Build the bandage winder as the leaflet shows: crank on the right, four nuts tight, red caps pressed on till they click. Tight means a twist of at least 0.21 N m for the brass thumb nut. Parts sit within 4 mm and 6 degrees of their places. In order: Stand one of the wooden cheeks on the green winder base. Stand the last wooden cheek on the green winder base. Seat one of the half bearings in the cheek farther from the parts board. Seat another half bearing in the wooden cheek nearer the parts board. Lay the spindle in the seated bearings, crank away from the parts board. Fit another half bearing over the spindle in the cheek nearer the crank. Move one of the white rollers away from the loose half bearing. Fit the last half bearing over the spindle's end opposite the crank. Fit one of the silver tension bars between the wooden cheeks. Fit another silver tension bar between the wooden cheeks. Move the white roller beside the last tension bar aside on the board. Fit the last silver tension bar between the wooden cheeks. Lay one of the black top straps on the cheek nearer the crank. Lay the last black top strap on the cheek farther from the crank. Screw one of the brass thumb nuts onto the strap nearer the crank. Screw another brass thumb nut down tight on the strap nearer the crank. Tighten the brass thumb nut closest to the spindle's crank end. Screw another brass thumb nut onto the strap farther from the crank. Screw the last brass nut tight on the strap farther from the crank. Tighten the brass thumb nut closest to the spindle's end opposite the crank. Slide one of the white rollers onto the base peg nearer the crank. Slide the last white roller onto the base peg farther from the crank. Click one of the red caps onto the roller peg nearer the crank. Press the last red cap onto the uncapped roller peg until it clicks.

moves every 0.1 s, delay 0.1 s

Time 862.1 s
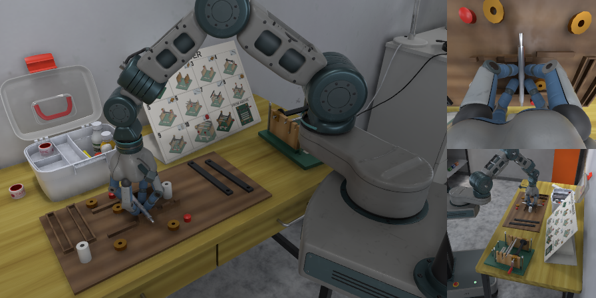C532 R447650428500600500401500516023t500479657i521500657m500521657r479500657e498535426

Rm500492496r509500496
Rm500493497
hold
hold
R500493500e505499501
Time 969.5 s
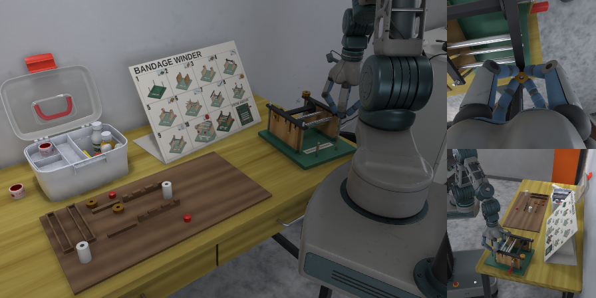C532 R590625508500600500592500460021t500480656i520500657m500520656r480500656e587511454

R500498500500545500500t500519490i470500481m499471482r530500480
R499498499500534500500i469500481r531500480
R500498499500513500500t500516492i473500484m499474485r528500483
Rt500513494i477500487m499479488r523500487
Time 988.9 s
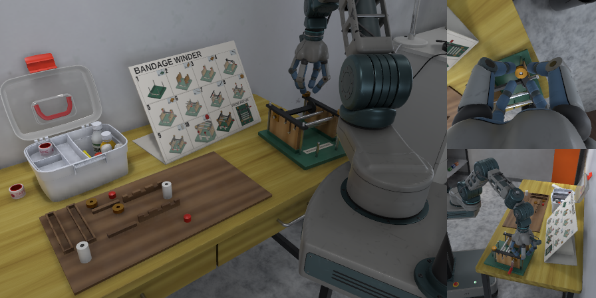C532 R570620545500600500582500443038t500472658i528500657m500528658r471500657e573527478

R507495500500458500500
R509498500500457500500
R509501500499457500500
R510502499499457500500
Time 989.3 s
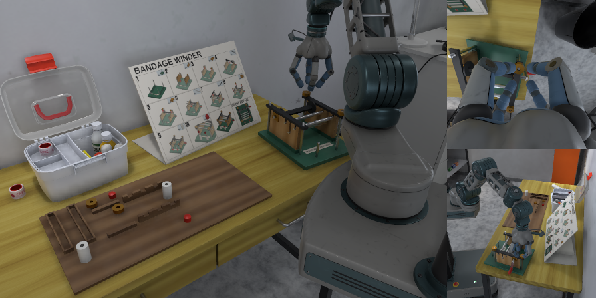C532 R573618545500600501600500500038t500472658i528500657m500528658r471500657e576526477

R510502500500457500500
R511501500500457500500e514502499
R511502499500457500500
R511502499500457500500
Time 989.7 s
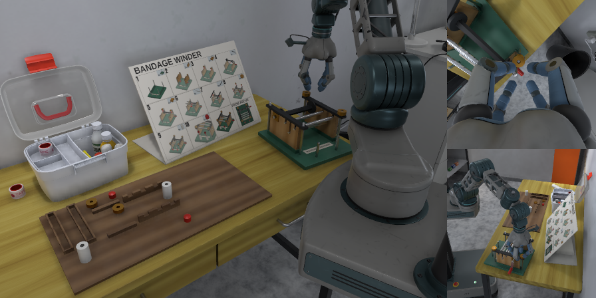C532 R577618545501600500580499560038t500472658i528500657m500528658r471500657e580527477

R510502500500457500500
R510502500500457500500
R511502500499457500500
R510502500499456500500
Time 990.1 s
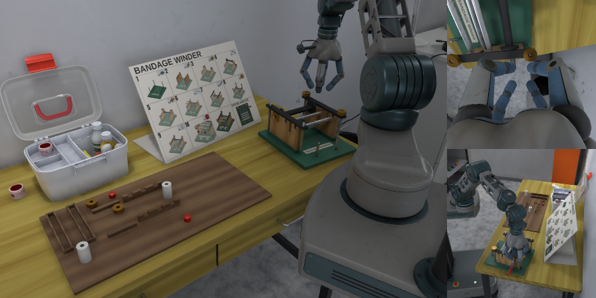C532 R582619544500600501528499596038t500472658i528500657m500528658r471500657e585528477

R510503500500457500500
R510503499500457500500
R510503499500457500500
R509504500500457500500
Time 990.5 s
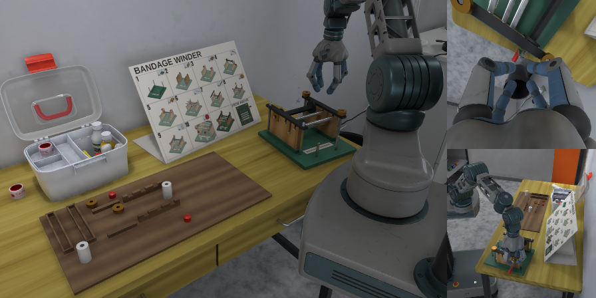C532 R586621544500600500464500593038t500472658i528500657m500528658r471500657e588529477

R509505500500457500500e510506499
R509506500500458500500
R509508499500461500500
R510518500500472500500
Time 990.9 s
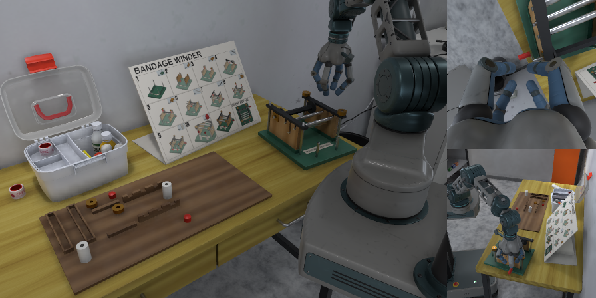C532 R590623544500600500415500553038t500472658i528500657m500528658r471500657e592531477

R511528500500484500500
R509535500
R504535499
R500528500
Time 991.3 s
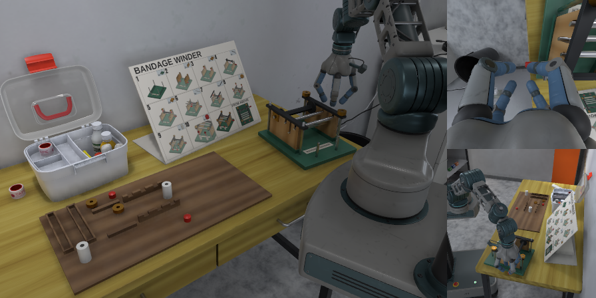C532 R594634544500600499404500527038t500472658i528500657m500528658r471500657e594536480

R500519500
R500511500
R500506500
R500504500
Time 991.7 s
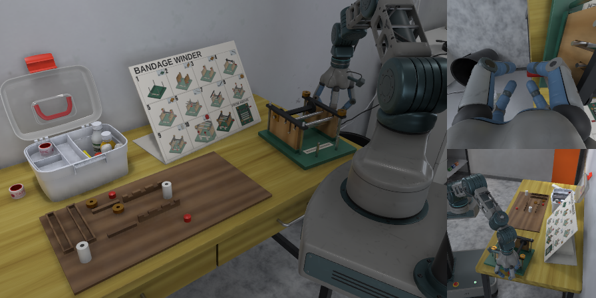C532 R594643544500600500404500528038t500472658i528500657m500528658r471500657e594540483

R500504500
R500503500
R499502500
R499498501
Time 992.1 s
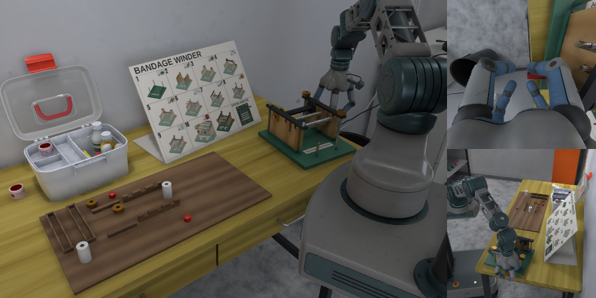C532 R594645544500600500404500528038t500472658i528500657m500528658r471500657e594541483

R499495501
R499496502
R498500503
R498503503
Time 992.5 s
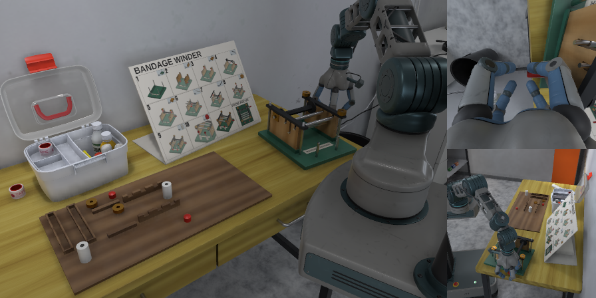C532 R594643545500600500404500528038t500472658i528500657m500528658r471500657e594541483

R499503502
R499503501
R499502501
R501498499
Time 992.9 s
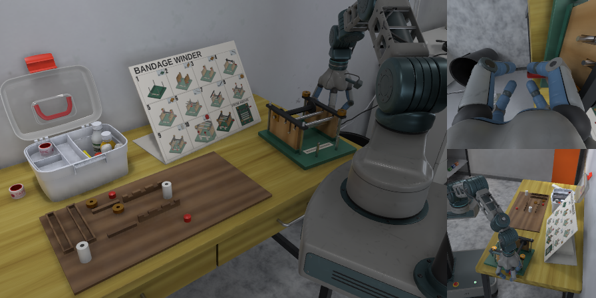C532 R593645546500600500404500528038t500472658i528500657m500528658r471500657e594542484

R503494496
hold
R499499500
R498502503
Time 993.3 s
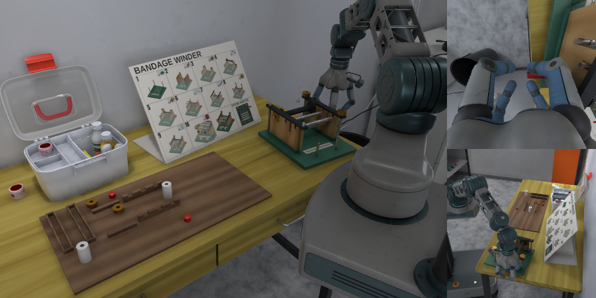C532 R594643545500600500404500528038t500472658i528500657m500528658r471500657e594541483

R499502502
hold
R499500500
hold
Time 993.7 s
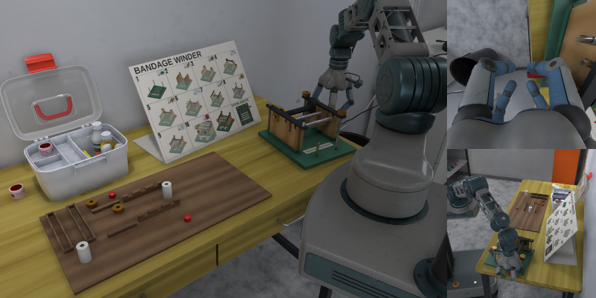C532 R594644545500600500404500528038t500472658i528500657m500528658r471500657e594541484

hold
hold
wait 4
R500490500t500503500i497500500m500497500r503500500
R500478500t500504498i495500498m500494498r505500498
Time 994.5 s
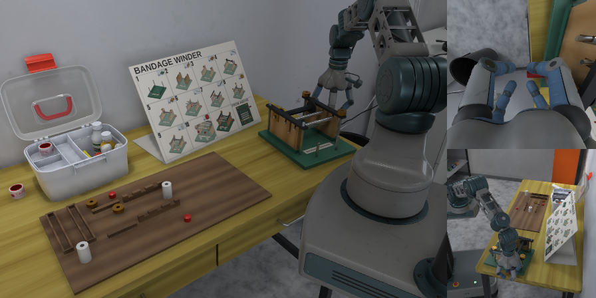C532 R593644545500600500404500528038t500472658i528500657m500528658r471500657e594541484

R500464500t500502500i498500500m500497500r503500500e503485489
R500454500t500504499i494500498m500494498r505500498
R500449499500499500500t500500501i501500501m500501501r500500501
R497453498500498500500t500502499i496500499m500495499r504500499
